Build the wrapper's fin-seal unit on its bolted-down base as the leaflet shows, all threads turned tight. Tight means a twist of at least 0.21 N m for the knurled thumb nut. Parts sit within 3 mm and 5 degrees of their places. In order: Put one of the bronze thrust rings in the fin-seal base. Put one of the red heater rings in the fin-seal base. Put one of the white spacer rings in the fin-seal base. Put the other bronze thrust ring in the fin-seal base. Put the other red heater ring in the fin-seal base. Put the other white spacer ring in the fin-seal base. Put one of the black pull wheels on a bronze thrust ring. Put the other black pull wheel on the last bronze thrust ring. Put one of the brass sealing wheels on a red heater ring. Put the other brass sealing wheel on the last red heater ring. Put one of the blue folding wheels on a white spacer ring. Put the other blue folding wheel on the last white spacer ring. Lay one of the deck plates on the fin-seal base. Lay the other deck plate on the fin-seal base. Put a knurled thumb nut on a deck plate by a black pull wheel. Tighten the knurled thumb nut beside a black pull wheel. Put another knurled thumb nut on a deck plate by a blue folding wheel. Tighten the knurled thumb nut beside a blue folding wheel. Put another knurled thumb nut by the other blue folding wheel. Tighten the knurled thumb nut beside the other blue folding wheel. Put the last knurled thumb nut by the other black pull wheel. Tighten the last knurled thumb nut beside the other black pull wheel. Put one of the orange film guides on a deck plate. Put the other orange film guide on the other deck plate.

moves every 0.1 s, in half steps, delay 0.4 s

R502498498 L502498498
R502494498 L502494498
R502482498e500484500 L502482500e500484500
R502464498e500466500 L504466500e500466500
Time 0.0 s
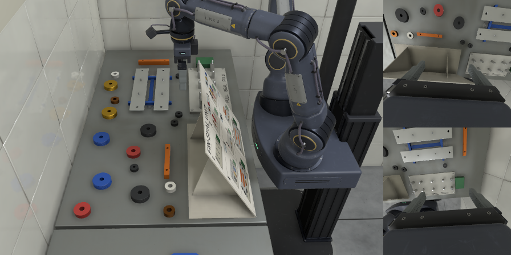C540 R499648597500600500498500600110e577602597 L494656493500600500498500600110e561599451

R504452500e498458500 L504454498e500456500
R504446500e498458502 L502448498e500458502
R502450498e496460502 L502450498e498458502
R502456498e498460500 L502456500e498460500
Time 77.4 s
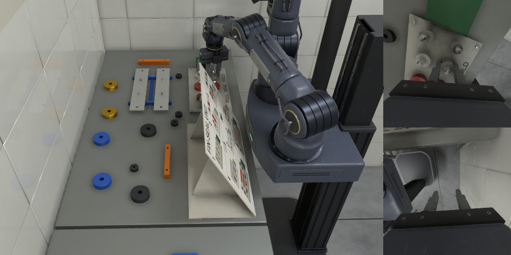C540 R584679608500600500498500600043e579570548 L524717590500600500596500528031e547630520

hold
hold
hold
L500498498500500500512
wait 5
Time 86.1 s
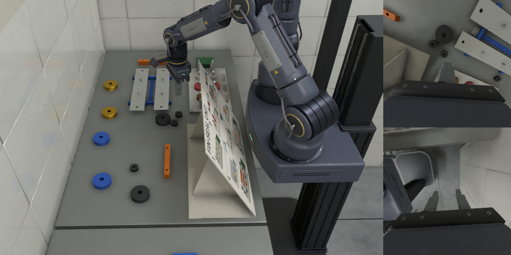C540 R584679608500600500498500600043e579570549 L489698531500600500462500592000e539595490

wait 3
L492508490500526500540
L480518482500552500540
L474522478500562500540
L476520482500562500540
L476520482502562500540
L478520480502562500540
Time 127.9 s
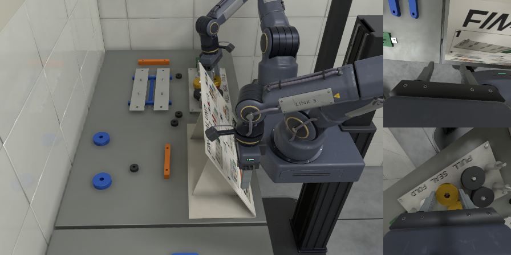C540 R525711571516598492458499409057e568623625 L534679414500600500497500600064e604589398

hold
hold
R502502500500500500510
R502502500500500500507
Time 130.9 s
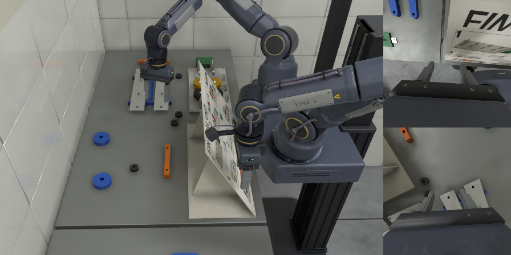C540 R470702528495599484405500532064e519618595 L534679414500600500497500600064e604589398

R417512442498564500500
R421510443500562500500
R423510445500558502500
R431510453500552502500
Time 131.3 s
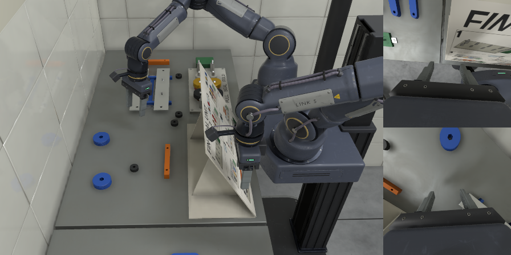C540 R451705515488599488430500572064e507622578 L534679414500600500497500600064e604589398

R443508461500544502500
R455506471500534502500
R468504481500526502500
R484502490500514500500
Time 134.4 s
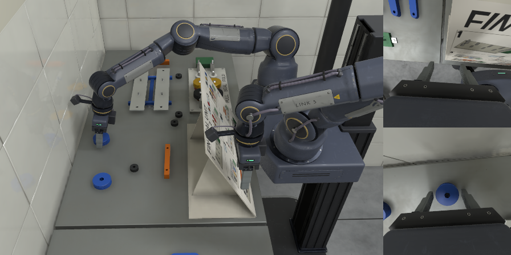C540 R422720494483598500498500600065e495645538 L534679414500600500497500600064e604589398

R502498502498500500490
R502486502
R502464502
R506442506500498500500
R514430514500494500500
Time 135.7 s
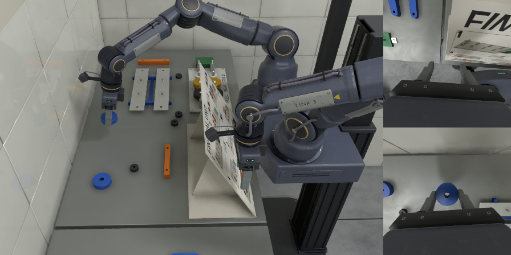C540 R432703504482598498488500599055e499626556 L534679414500600500497500600064e604589398

R573490579500484500500e559466577
R573492577500484500500
R571492577500484498500
R571490577500484498500
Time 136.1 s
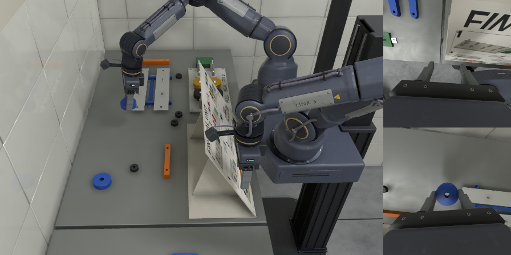C540 R447700521483598496476500597055e509616576 L534679414500600500497500600064e604589398

R571490575500484500500
R573490577500484500500e583472548
R571490577500484500500
R569492575500484498500
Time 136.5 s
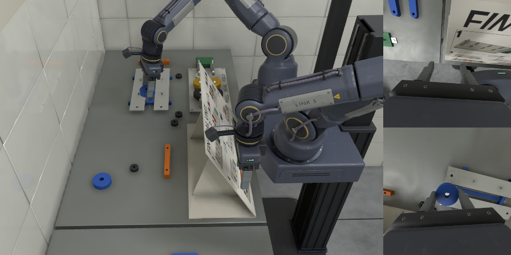C540 R462698538484598494464500593055e523608591 L534679414500600500497500600064e604589398

R571492575500482498500
R573490577500482500500
R573490577500484500500e594472508
R573494577500484500500
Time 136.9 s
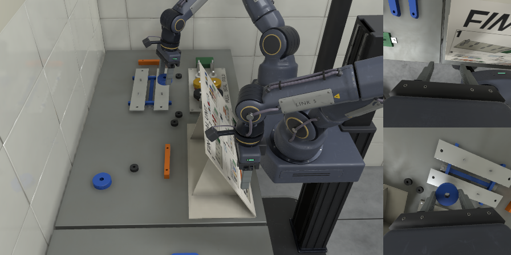C540 R476697552484598492454500589055e541601602 L534679414500600500497500600064e604589398

R571500575500484500500
R569506575500484498500
R557520561502486498500
R541536543502488500500
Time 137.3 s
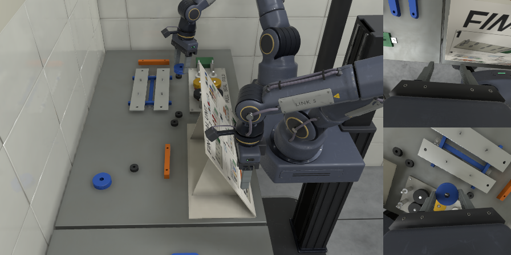C540 R493695571486598490442500582055e561595605 L534679414500600500497500600064e604589398

R522544524500492500500
R510544510e493532530
R502532502
R500514498
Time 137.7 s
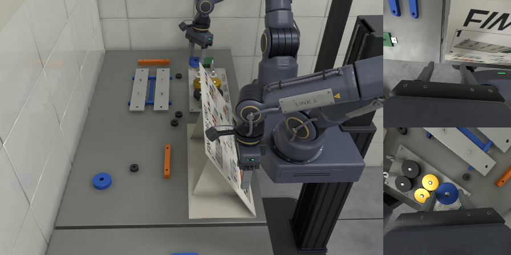C540 R506696585487598488434500575055e575591604 L534679414500600500497500600064e604589398

hold
hold
R502498500
hold
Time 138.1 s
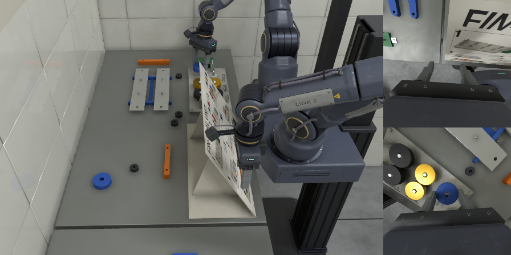C540 R510705589488598487431501572055e575597609 L534679414500600500497500600064e604589398

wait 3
R500500498498498502500
R500502496496496506500
R500506496494496506500
R500508498
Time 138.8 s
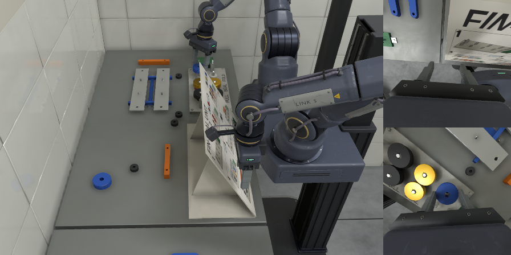C540 R510706589488598488431500572055e575597609 L534679414500600500497500600064e604589398

R500510500
R500510498
R500512496
R500512496500500502500
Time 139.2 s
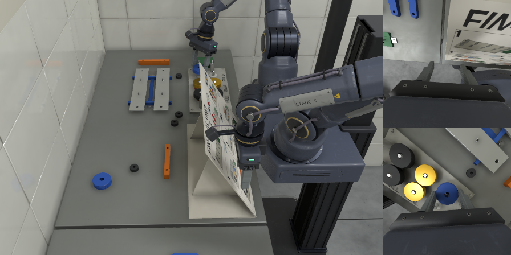C540 R509707588485598484429500570055e576598611 L534679414500600500497500600064e604589398

R500512498
R500510498
R500510498
R500510496
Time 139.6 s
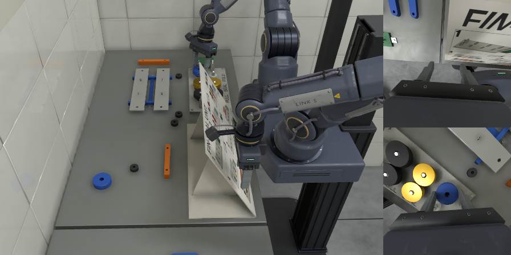C540 R510709589485598485429500570055e575600612 L534679414500600500497500600064e604589398

R500510496
hold
R500498500500500500500
R500498498
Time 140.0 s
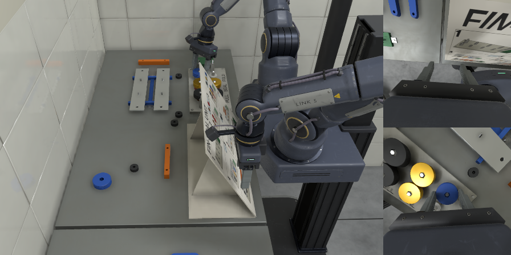C540 R510712589485598485429500571055e574601613 L534679414500600500497500600064e604589398

hold
hold
hold
hold
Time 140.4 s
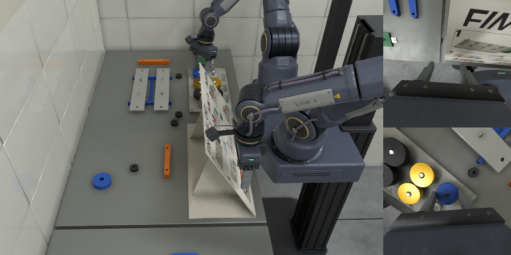C540 R509712589485598485429500570055e573601613 L534679414500600500497500600064e604589398

hold
R500498498496500502500
R498496496
R498500496
R498504496
R498506496
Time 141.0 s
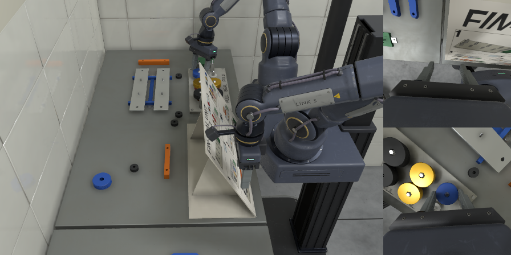C540 R509712589485598485429500570055e573601613 L534679414500600500497500600064e604589398

hold
hold
R500500500500500500500
hold
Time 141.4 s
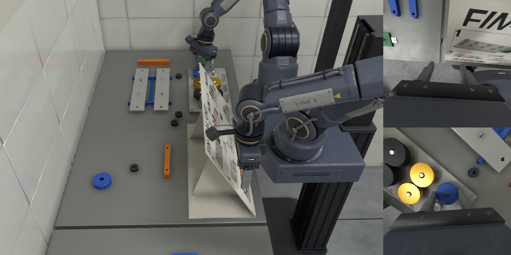C540 R509712589485598485429500570055e573601613 L534679414500600500497500600064e604589398

hold
hold
R500498500
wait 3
R502500500500500500510
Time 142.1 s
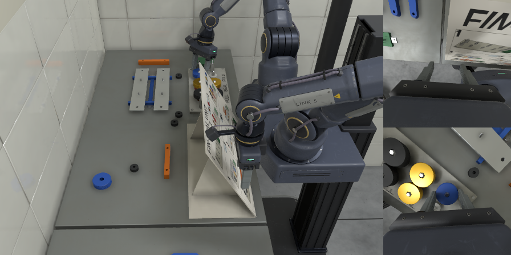C540 R509712589485598485429500570055e573601613 L534679414500600500497500600064e604589398

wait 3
R500498498
R500484498498500502500
R500466496
R498444494500506500500
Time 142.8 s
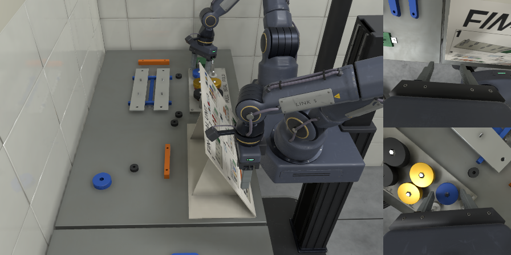C540 R509712589485598485429500570065e573601613 L534679414500600500497500600064e604589398

R496430490502512498500
R483440468504524494500
R467458437506540488500
R456482419508550486500e426490479
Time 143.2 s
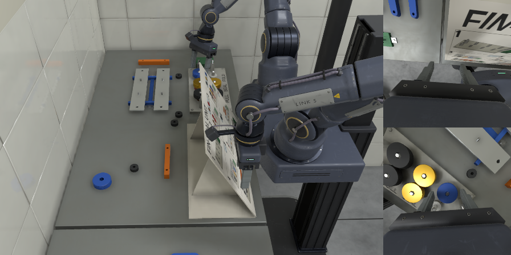C540 R509709588484597484429500571065e575599611 L534679414500600500497500600064e604589398

R454496417508552486500e414512496
R454504415506552486500e400526500
R454506413504552486500e392532494
R454508409502554484500e390536482
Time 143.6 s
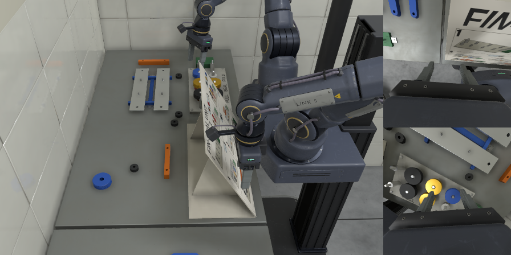C540 R504696579487599491447501585065e572589601 L534679414500600500497500600064e604589398

R454508407502554484500e391538472
R456508407500552484500e399540464
R456508407498552486500e407538456
R456510405496554486500e415540452
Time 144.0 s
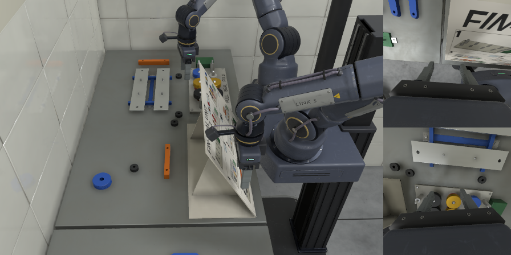C540 R495697563495600498479501598065e551594600 L534679414500600500497500600064e604589398

R456508407494552486500
R456508407492552486500
R452508405492552486500
R452508405490552486500
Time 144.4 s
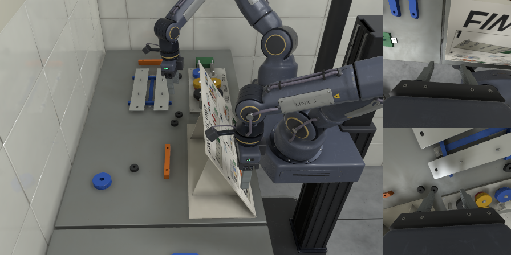C540 R484699540509600498524500597065e529602592 L534679414500600500497500600064e604589398

R452508403488554488500e453542451
R452508405488554490500e459542453
R450508403486554492500e465538451
R450508407486552494500e471532451
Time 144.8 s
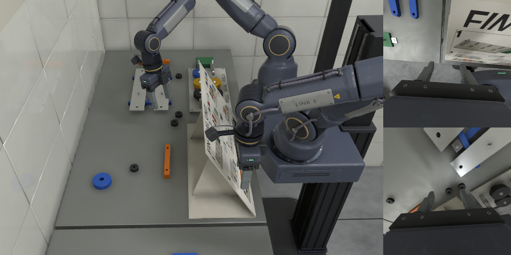C540 R475701521517598489556500583065e514611580 L534679414500600500497500600064e604589398

R448506405484552494500e473532450
R446506405484552496500e477530450
R444508405484554498500e481528448
R444508405482554500500
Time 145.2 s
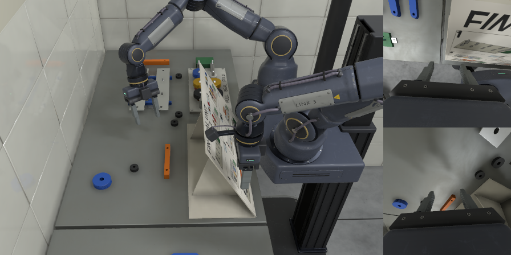C540 R463704497517594472587499550065e505619568 L534679414500600500497500600064e604589398

R444506407482554502500
R444504407482554502500
R444504411484552504500
R448504419486548506500
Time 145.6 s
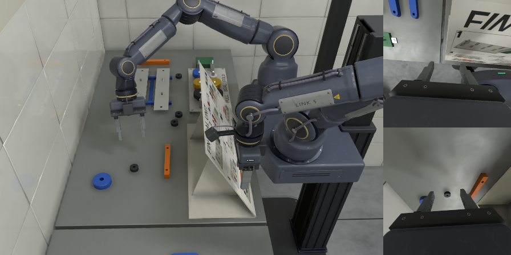C540 R451706476506590457599499513065e499626557 L534679414500600500497500600064e604589398

R457502433488540508500
R465500449488532506500
R471500459490526506500
R482500476494518504500
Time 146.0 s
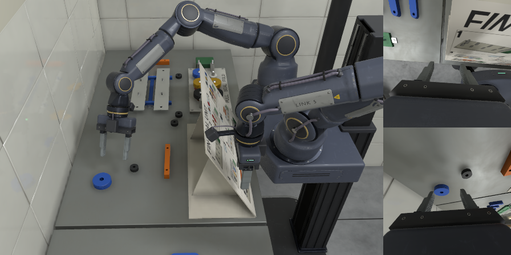C540 R441707458489585448598499478065e498630542 L534679414500600500497500600064e604589398

R492498492
R498496502
hold
hold
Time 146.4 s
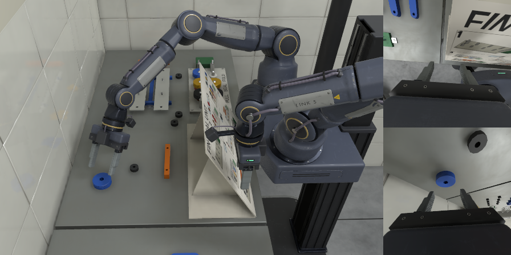C540 R432708444472580447588499453065e499632530 L534679414500600500497500600064e604589398

hold
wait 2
R502498504
hold
hold
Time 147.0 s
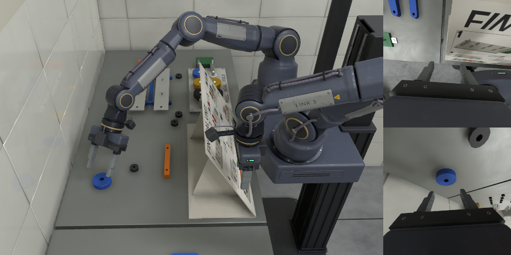C540 R432708444471579447587500451065e499632528 L534679414500600500497500600064e604589398

R504500502500500502506
R504514502e496512502
R502530502e492528504
R502540504e492530500
R502536504
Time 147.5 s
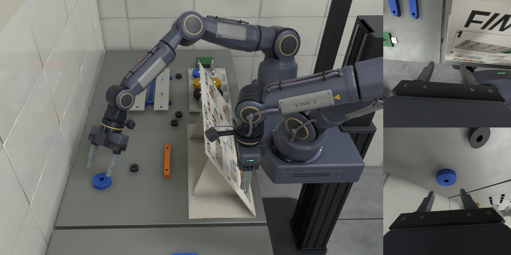C540 R432708444471579447587500451065e499632528 L534679414500600500497500600064e604589398

R502530502
R500520502
R502510502
hold
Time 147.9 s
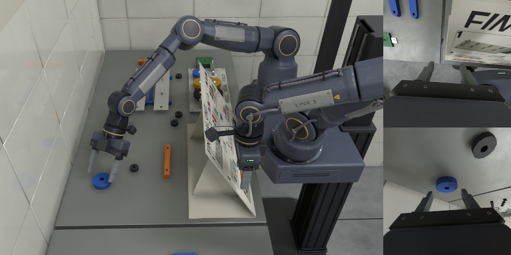C540 R432714444470579447587500451071e498636529 L534679414500600500497500600064e604589398

hold
hold
hold
R502498502500500500460
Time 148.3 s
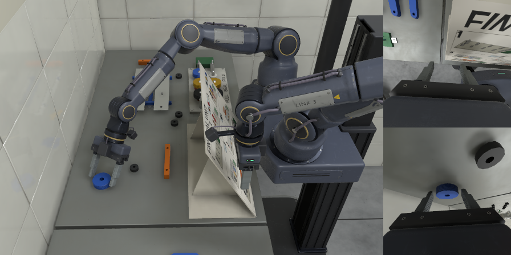C540 R432719445470579447587500451071e498639528 L534679414500600500497500600064e604589398

R502498502500500500460
R502498502500500500460
hold
R502498502500500500460
R502498502500500500490
R502498502500500500490
R502498502500500500490
R502494502
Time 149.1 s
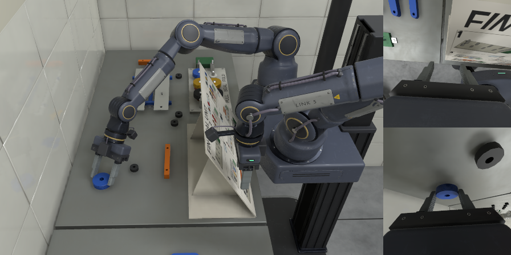C540 R432719445470579447587500451056e498639528 L534679414500600500497500600064e604589398

R502474502
R502450502498498500500
R510434512498494500500
R521432528500488500500
R535444553500482500500
R551460573500476500500
R560474587500474500500e508470608
